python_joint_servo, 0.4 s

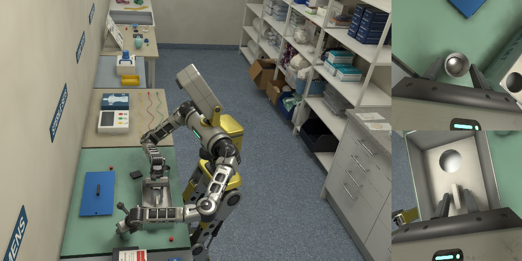R joints 44 18 -69 113 -134 78 8, 350 77 55, 15 48 -86, 95 -31 0, 34. L joints 66 42 -73 71 -79 65 -59, 551 191 56, 11 -52 -85, -98 -21 0, 65. Torso joints 407. Base. Camera 858 1314 1348, -41 -73 -54, -89 44 8
right.servo_j([0.770, 0.307, -1.203, 1.973, -2.341, 1.364, 0.142])
right.gripper.move(0.034)
left.servo_j([1.145, 0.741, -1.281, 1.232, -1.384, 1.139, -1.031])
left.gripper.move(0.065)
torso.move(0.407)
base.move(0.000, 0.000, 0.000)

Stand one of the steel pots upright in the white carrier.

left.servo_j([1.140, 0.738, -1.282, 1.229, -1.386, 1.132, -1.032])
